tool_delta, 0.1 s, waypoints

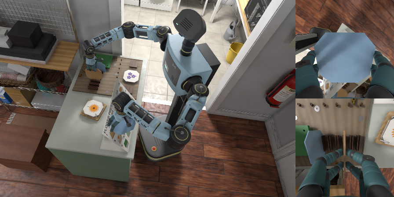R -314 1151 1020, 0 100 -1, -10 -1 -99, 0, tips 19 -8 130, 19 7 131, -19 7 131, -19 -8 131. L -49 989 497, 0 100 0, -88 0 -48, 112, tips 19 72 127, 19 -73 127, -19 -73 127, -19 73 127. Base. Camera 2142, 8 83 56, 100 -9 0

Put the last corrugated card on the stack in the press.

R551518395467512491501t500512494i500481489m500480489r500519490 L500500500500499500500t500495502i500506503m500509504r500494503 B500500501
